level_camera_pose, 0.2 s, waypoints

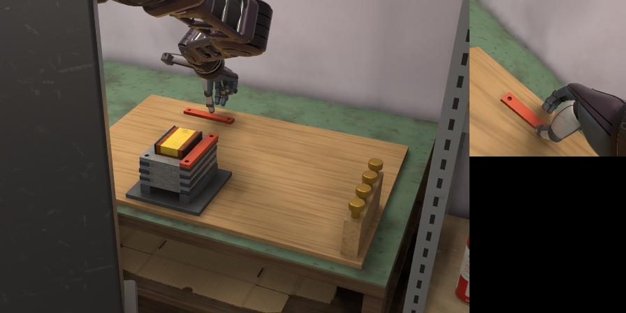R -34 652 1325, 1 100 -1, 42 0 91, 28, tips 13 19 104, 20 60 105, 5 60 105, -9 34 56, -18 33 50. Base. Camera 700, 1 51 86, 100 -1 0
R491663581501600499542500591028t500500500i500500500m500500500r500500500l500500500 B500500500

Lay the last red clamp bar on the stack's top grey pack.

R492668581503600499543499590028t500500501r500500499
